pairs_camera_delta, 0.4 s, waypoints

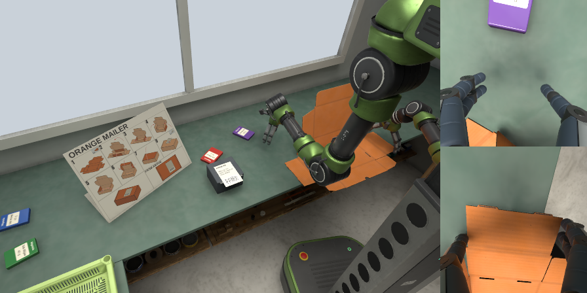R 793 -25 1309, 0 73 68, 60 54 -58, 126, tips 0 -84 140, 12 82 142, -12 80 143. L 250 -57 1290, -9 71 70, 50 -58 65, 92, tips 0 55 146, 12 -54 147, -12 -53 147. Base. Camera 1685, 0 -73 -68

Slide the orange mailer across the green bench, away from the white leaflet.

R: position x=+2 y=+3 z=-2 rotation rx=-0.2 ry=-0.6 rz=-0.6 grip=-1 thumb thumb_x=+0 thumb_y=+5 thumb_z=+3 index index_x=+0 index_y=-3 index_z=+1 middle middle_x=+0 middle_y=+0 middle_z=+0 | L: position x=+0 y=+0 z=+0 rotation rx=-0.1 ry=+0.0 rz=+0.0 grip=+1 thumb thumb_x=+0 thumb_y=+0 thumb_z=+0 index index_x=+0 index_y=+0 index_z=+0 middle middle_x=+0 middle_y=+0 middle_z=+0 | base forward=+0 left=+0 turn_left=+0.0
